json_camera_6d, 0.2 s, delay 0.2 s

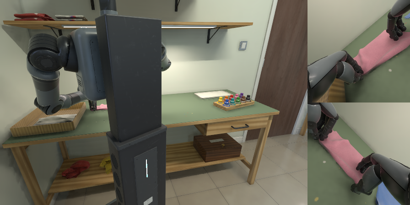R -296 33 1254, 3 93 36, -39 -32 86, 46, tips 17 15 124, 26 77 125, 6 77 124, -15 78 121. L -476 49 1219, 3 93 36, 18 35 -92, 0, tips 16 -39 124, 24 -52 125, 6 -51 125, -13 -48 121. Base. Camera 489, -2 -93 -36
{"right": {"position": [-0.296, 0.033, 1.254], "rotation": [-0.919, 0.163, -0.358, -0.393, -0.321, 0.862], "gripper": 0.046, "thumb": [0.017, 0.015, 0.124], "index": [0.026, 0.077, 0.125], "middle": [0.006, 0.077, 0.124], "ring": [-0.015, 0.078, 0.121]}, "left": {"position": [-0.476, 0.049, 1.219], "rotation": [0.984, -0.092, 0.154, 0.177, 0.353, -0.919], "gripper": 0.000, "thumb": [0.016, -0.039, 0.124], "index": [0.024, -0.052, 0.125], "middle": [0.006, -0.051, 0.125], "ring": [-0.013, -0.048, 0.121]}, "base": [0.000, 0.000, 0.000]}

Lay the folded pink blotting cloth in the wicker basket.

{"right": {"position": [-0.299, 0.033, 1.262], "rotation": [-0.919, 0.163, -0.359, -0.393, -0.312, 0.865], "gripper": 0.046, "thumb": [0.016, 0.016, 0.123], "index": [0.026, 0.078, 0.125], "middle": [0.006, 0.078, 0.125], "ring": [-0.016, 0.079, 0.121]}, "left": {"position": [-0.476, 0.051, 1.220], "rotation": [0.984, -0.093, 0.154, 0.177, 0.351, -0.919], "gripper": 0.000, "thumb": [0.021, -0.072, 0.108], "index": [0.022, -0.033, 0.116], "middle": [0.006, -0.041, 0.120], "ring": [-0.013, -0.048, 0.121]}, "base": [0.000, 0.000, 0.000]}
